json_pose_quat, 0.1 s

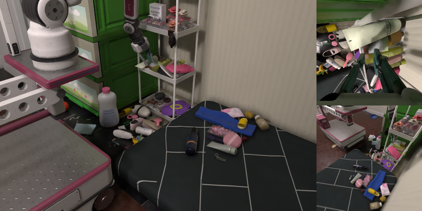R 972 132 353, 41 -5 -91, 90 -13 41, 24. Camera -73 -938 973, 62 59 -52, 69 -73 0
{"arm": {"position": [0.972, 0.132, 0.353], "rotation": [0.157, 0.737, 0.642, 0.142], "gripper": 0.024}}

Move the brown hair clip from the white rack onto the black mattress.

{"arm": {"position": [0.971, 0.132, 0.347], "rotation": [0.156, 0.733, 0.646, 0.143]}}
